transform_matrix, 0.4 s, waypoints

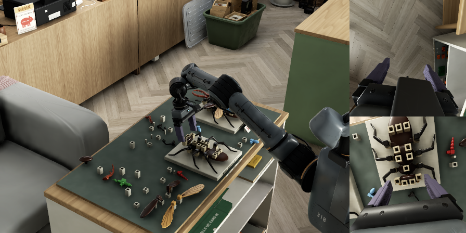R 132 -760 939, -10 22 -97, 92 40 -1, 85. L 462 -37 707, 0 0 -100, 0 -100 0, 94. Base. Camera 1135 634 2110, -47 -70 -54, -84 55 2
right matrix: -0.385 0.917 -0.104 0.132 0.890 0.399 0.223 -0.760 0.246 -0.007 -0.969 0.939; gripper: 0.085
left matrix: 1.000 0.000 0.000 0.462 0.000 -1.000 0.000 -0.037 0.000 0.000 -1.000 0.707; gripper: 0.094
base: 0.000 0.000 0.000

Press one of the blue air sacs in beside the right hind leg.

right matrix: -0.058 0.997 -0.045 0.079 0.998 0.060 0.037 -0.794 0.040 -0.043 -0.998 0.956; gripper: 0.025
left matrix: 1.000 0.000 0.000 0.462 0.000 -1.000 0.001 -0.037 0.000 -0.001 -1.000 0.707
